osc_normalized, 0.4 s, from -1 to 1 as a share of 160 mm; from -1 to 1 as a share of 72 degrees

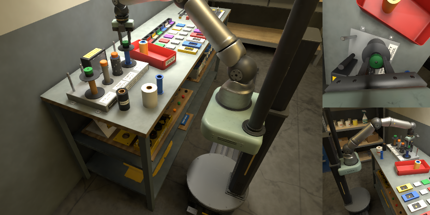R 685 -111 1042, 0 0 -100, -93 -36 0, 36. Base. Camera 21 812 1546, 32 -67 -67, -91 -42 -1

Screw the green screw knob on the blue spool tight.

[-0.002, -0.004, 0.000, 0.000, 0.000, 0.000, 0.13, 0.000, 0.000, 0.000]
